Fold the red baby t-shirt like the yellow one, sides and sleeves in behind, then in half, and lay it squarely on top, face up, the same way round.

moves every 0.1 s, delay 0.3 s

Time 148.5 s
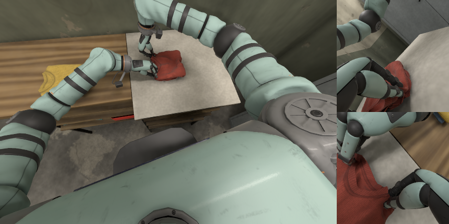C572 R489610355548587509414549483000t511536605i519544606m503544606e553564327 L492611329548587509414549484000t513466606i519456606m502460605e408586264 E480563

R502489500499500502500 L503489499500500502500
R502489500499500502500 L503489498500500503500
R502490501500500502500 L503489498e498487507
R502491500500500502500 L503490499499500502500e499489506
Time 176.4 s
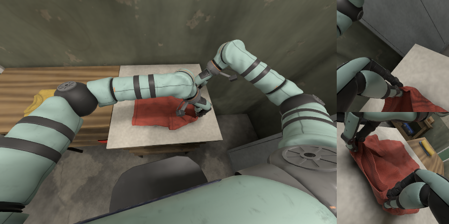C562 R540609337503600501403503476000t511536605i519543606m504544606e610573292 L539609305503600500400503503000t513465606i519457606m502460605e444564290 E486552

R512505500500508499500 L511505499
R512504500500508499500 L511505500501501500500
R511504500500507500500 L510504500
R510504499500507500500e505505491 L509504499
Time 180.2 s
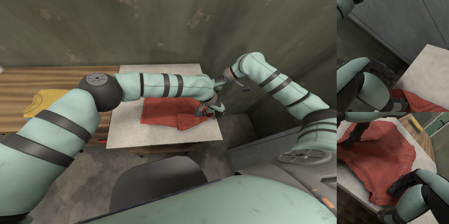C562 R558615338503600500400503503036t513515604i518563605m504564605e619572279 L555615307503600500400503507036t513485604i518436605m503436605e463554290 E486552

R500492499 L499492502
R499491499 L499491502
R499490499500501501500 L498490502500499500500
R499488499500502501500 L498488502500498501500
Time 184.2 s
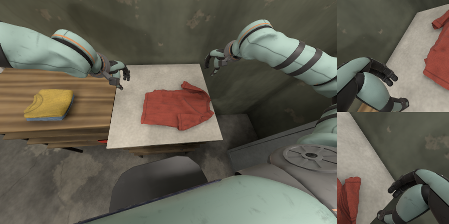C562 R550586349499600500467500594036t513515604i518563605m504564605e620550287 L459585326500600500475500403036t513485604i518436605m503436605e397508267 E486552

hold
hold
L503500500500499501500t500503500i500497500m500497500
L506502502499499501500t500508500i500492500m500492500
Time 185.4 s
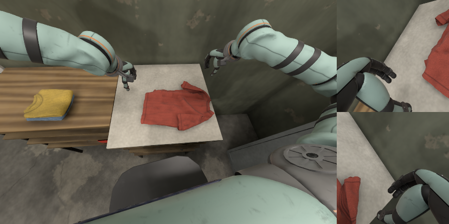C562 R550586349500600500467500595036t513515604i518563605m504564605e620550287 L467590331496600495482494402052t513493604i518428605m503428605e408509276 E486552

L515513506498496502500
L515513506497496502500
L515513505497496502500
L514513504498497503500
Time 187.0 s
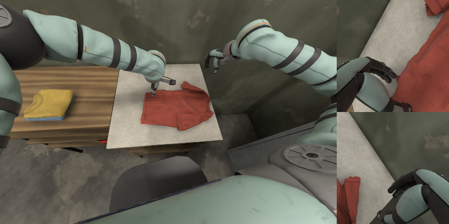C562 R550586349500600500467500595036t513515604i518563605m504564605e620550287 L487613339485596476503476403053t513493604i518428605m503428605e441525291 E486552

L499499498
L498500498
L498501498
L498502498
L499502498
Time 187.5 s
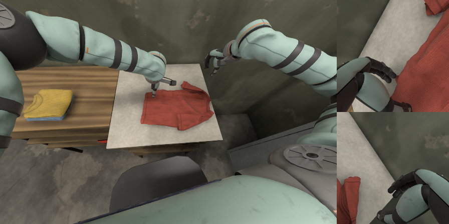C562 R550586349500600500467500594036t513515604i518563605m504564605e620550287 L487613339485596476503476403053t513493604i518428605m503428605e441525291 E486552

L499502498
L499502498
L499502498
L499501499
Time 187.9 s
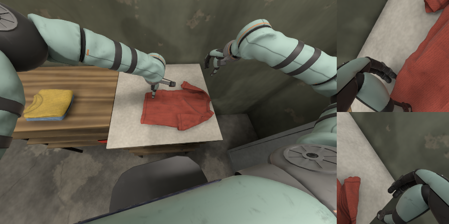C562 R550586349500600500467500594036t513515604i518563605m504564605e620550287 L487615338485596476503476403053t513493604i518428605m503428605e441526291 E486552

L499500499
hold
hold
L499499500
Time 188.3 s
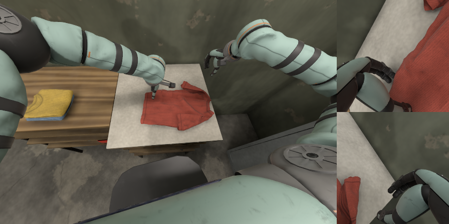C562 R550586349500600500467500595036t513515604i518563605m504564605e620550287 L487616338485596476503476403053t513493604i518428605m503428605e441527292 E486552

L499499502
L499499503
L498499504
L497499504
L497499505
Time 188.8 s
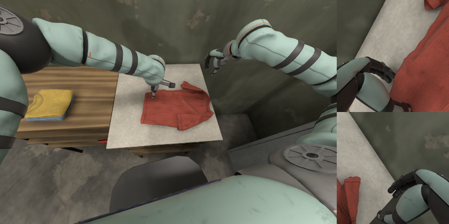C562 R550586349500600500467500595036t513515604i518563605m504564605e620550287 L486616339485596476503476403053t513493604i518428605m503428605e441528292 E486552

L497498506
L497498506
L496499507
L496499506
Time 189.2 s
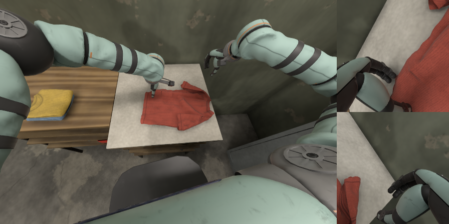C562 R550586349500600500467500595036t513515604i518563605m504564605e620550287 L486616342485596476503476403053t513493604i518428605m503428605e441529292 E486552

L496499505
L496499505
L496498505
L496498504
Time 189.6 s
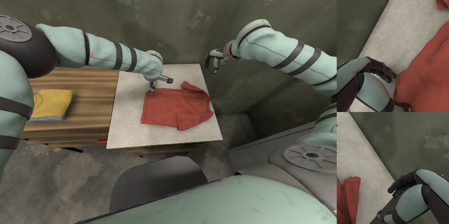C562 R550586349500600500467500595036t513515604i518563605m504564605e620550287 L484616345485596476503476403053t513493604i518428605m503428605e440531292 E486552

L497499503i500499500
L497499501
hold
L499499499
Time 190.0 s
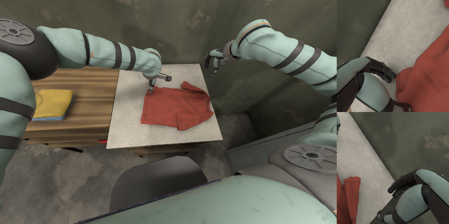C562 R550586349500600500467500595036t513515604i518563605m504564605e620550287 L483616348485596476503476403053t513493604i518429605m503428605e440532293 E486552

hold
hold
Li500499500
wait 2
L498498500
L497498502
L496499503i500499500
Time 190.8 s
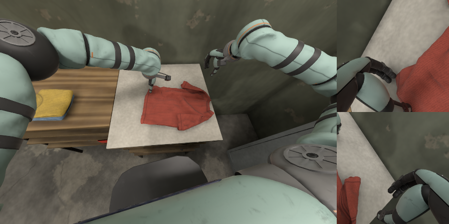C562 R550586349500600500467500595036t513515604i518563605m504564605e620550287 L483616348485596476503476403053t513493604i518428605m503428605e440532293 E486552

L495499503
L495499504
L494499505
L493499506
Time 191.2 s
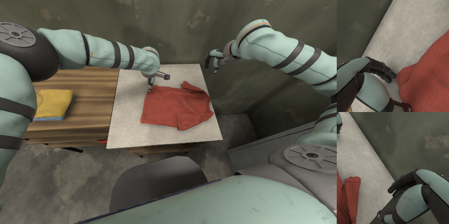C562 R550586349500600500467500594036t513515604i518563605m504564605e620550287 L481616350485596476503476403053t513493604i518428605m503428605e439533293 E486552

L493499506
L492499506
L491499507
L492499506
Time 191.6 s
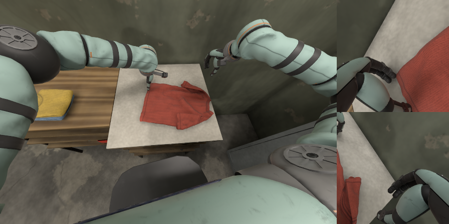C562 R550586349500600500467500595036t513515604i518563605m504564605e620550287 L479616353485596476503476403053t513493604i518428605m503428605e438535293 E486552

L492499506
L492499506i500498500
L492499506
L493499506
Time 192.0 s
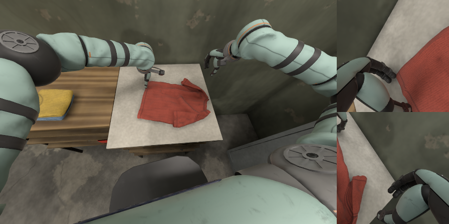C562 R550586349500600500467500594036t513515604i518563605m504564605e620550287 L475616356485596476503476403053t513493604i518428605m503428605e437537293 E486552

L494499505
L494499505
L495499504
L496499502
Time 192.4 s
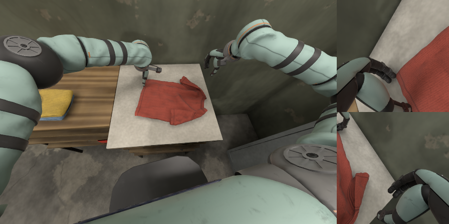C562 R550586349500600500467500595036t513515604i518563605m504564605e620550287 L473616360485596476503476403053t513493604i518428605m503428605e437539293 E486552

L497499501
L498499501
R499499499
Li500499500
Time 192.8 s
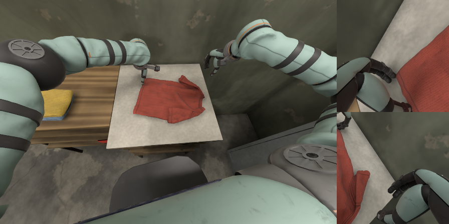C562 R550586349500600500467500595036t513515604i518563605m504564605e620550287 L471616362485596476503476403053t513493604i518428605m503428605e437540293 E486552

hold
Rt500497500i500503500m500503500
R496499501502502501500t500492500i500508500m500508500
R493501502503503501500t500487500i500513500m500512500
R491503503503504500500
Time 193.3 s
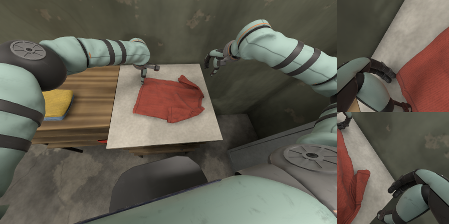C562 R550586349500600500467500595036t513515604i518564605m504564605e620550287 L471616362485596476503476403053t513493604i518428605m503428605e437540293 E486552

R490504505503504500500
R489505505504505501500
R488506505505506501500
R487507506506507501500 Li500499500
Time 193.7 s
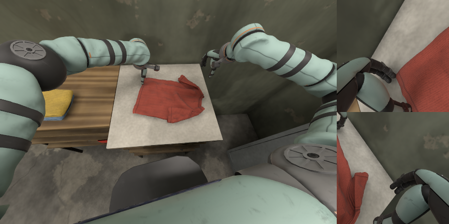C562 R546588351500600504473496596060t513503605i518576605m504576605e617554290 L471616362485596476503476403053t513493604i518428605m503428605e437540293 E486552

R486509506507507501500
R486510506507508501500
R487512506507508501500
R488513505507508502500
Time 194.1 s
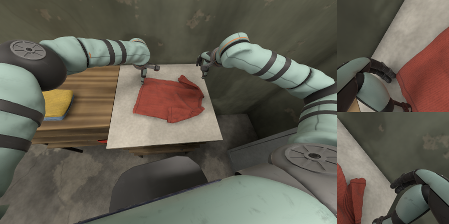C562 R541592355499599513483487598062t513502604i518577605m504576605e613561294 L471616362485596476503476403053t513493604i517428605m503428605e437540293 E486552

R488513504507508502500
R488514503507508500500
R489516502507507500500
R490517501507506500500
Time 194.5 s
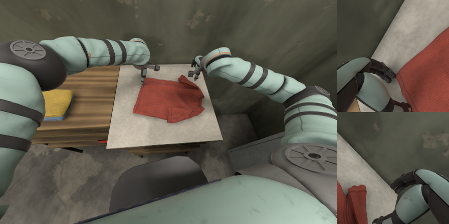C562 R535598358499597523496477597062t513502604i518577605m504576605e606570297 L471616362485596476503476403053t513493604i517428605m503428605e437540293 E486552

R492517501507506499500
R494515501506506499500
R496513501505505500500
R497510501503503500500
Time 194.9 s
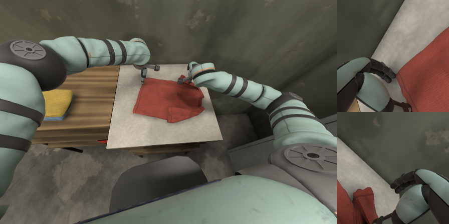C562 R531606359502594533505467594062t513502604i518577605m504576605e600580297 L471616362485596476503476403053t513493604i517428605m503428605e437540293 E486552

R498507501 Li501499500
R500504501
R500503501
R500502500
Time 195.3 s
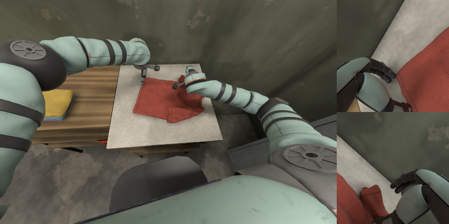C562 R530611361504593537510462592062t513502604i518577605m504576605e597584297 L471616362485596476503476403053t513493604i518428605m503428605e438540293 E486552

R500501500 L499499498
hold
R499499499
hold
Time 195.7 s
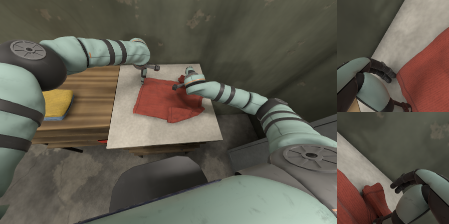C562 R531613361504593537510462592062t513502604i518577605m504576605e597585296 L471616362485596476503476403053t513493604i518428605m503428605e437540293 E486552

hold
R500499501
R501500502 Li499500500
R502499503
R502499505
R503499506
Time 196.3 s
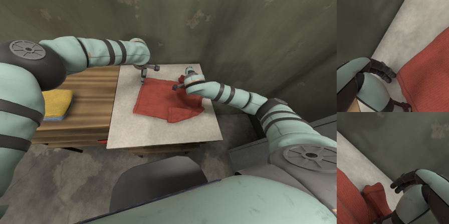C562 R531614362504593537510463592062t513502604i518577605m504576605e597585296 L471616362485596476503476403053t513493604i518428605m503428605e437540293 E486552

R504498507501500500500
R504498508
R504498508
R503498508 Li501500500
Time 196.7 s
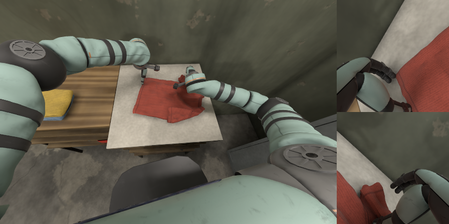C562 R532614365504593537510463592062t513502604i518577605m504576605e598583297 L471616362485596476503476403053t513493604i517428605m503428605e437540293 E486552

R502498508
R502499508 Li501500501
R502498507
R502498507
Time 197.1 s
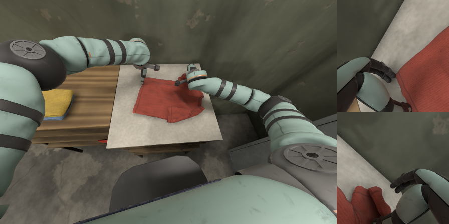C562 R534614369504592538510462592062t513502604i518577605m504576605e598582298 L471616362485596476503476403053t513493604i518428605m503428605e437540293 E486552

R501498506
R501498505
R500498503 Li500500499
R499498501
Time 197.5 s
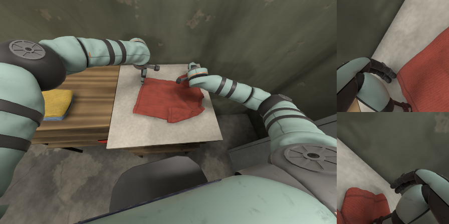C562 R535614373504593538510462592062t513502604i518577605m504576605e597581298 L471616362485596476503476403053t513493604i518428606m503428605e437540293 E486552

Li500499499
hold
hold
L499496499
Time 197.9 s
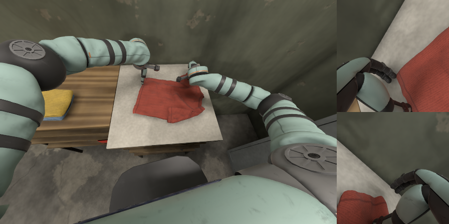C562 R535614374504592538510462592062t513502604i518577605m504576605e597581299 L471616362485596476503476403053t513493604i518428605m503428605e437540293 E486552

L499494499
L499493499
L499492499
L498492499e502497500
L498492499e503496500
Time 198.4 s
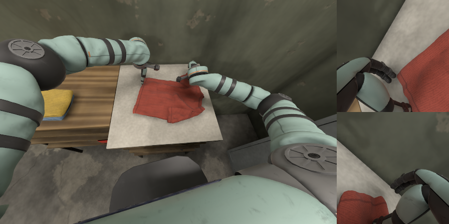C562 R536614374504592538510462592062t513502604i518577605m504576605e597581299 L471615362485596476503476403053t513493604i518428605m503428605e437539293 E486552

L499491499
L498491498500501499500
L497492496502504498500
L495492495504507498500
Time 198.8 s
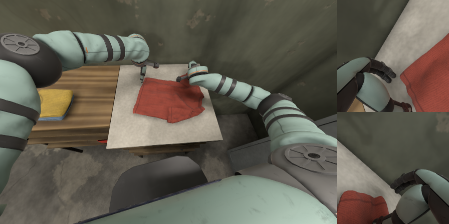C562 R536614374504592538510462592062t513502604i518577605m504576605e597581299 L471612362485596476503476403053t513493604i518428605m503428605e437536293 E486552

L493491492504509497500
L491490489504510497500
L488491486505511496500
L486491484505511496500
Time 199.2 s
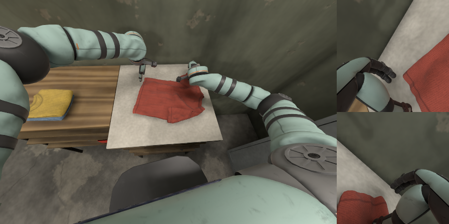C562 R535614374504592538510462592062t513502604i518577605m504576605e597581299 L469609361485597481495480402053t513493604i518428605m503428605e430532291 E486552

L485492482505511496500
L484493481505511496500
L484494480505511496500
L485495480505512496500
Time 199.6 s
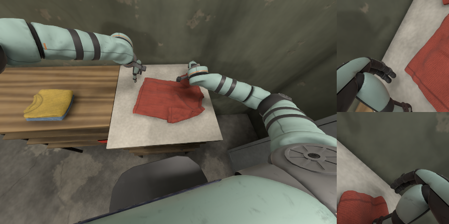C562 R536614374504592538510462592062t513502604i518577605m504576605e597581299 L464606356488599491478488403053t513493604i518428605m503428605e416527286 E486552

L487496481505512496500
L489498481504512495500
L491498482504513494500
L491499483504513494500e480503484
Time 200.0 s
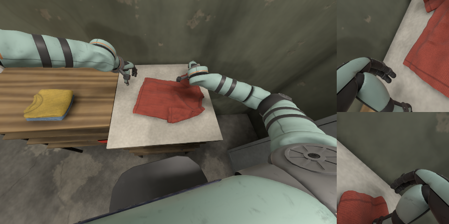C562 R536614374504592538510462592062t513502604i518577605m504576605e597581299 L458604348493600501460498408053t513493604i518428605m503428605e401527279 E486552

L491500483504513493500e483501485
Re500497503 L492500482504513493500
L493500482504512494500
L493501482504512494500
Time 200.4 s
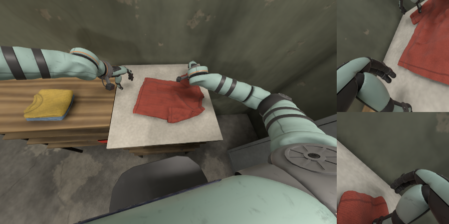C562 R536614374504592538510462592062t513502604i518577605m504576605e597581299 L454603341503600508443509418053t513493604i518428605m503428605e391528271 E486552

L494501483504512494500
L495501484504512494500
L495501484504512495500
L495502484504511495500
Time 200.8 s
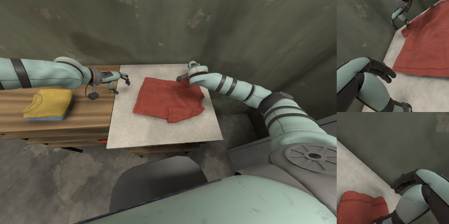C562 R536614374504592538510462592062t513502604i518577605m504576605e598579299 L451604334515598513430520431053t513493604i518428605m503428605e384531263 E486552

L496502485503511495500
R501499499 L497501486503510495500
L498502487504509495500
L498502488504509495500
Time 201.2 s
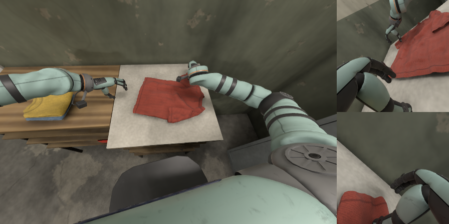C562 R536614374504592538510462592062t513502604i518577605m504576605e598579299 L449605327525596515421529445053t513493604i518428605m503428605e377546254 E486552

L498502488503508496500
L499503489502508497500
L499503490502507497500
L499502492502506497500
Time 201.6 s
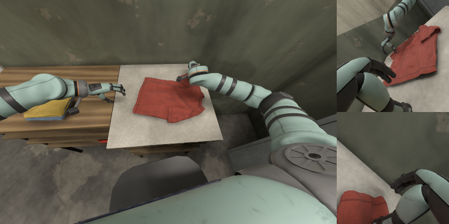C562 R536614374504592538510462592062t513502604i518577605m504576605e598580299 L448606322534593516417538459053t513493604i518428605m503428605e374556248 E486552

L499501493501505498500
L500501493501504498500e502512497
Le502511497
hold
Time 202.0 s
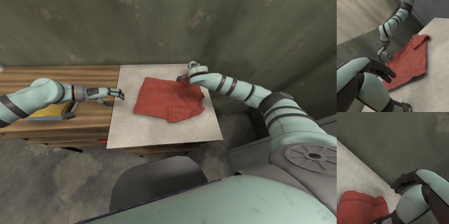C562 R536614374504592538510462592062t513502604i518577605m504576605e598580299 L447607318540590515415543468053t513493604i518428605m503428605e374560245 E486552

hold
hold
hold
hold
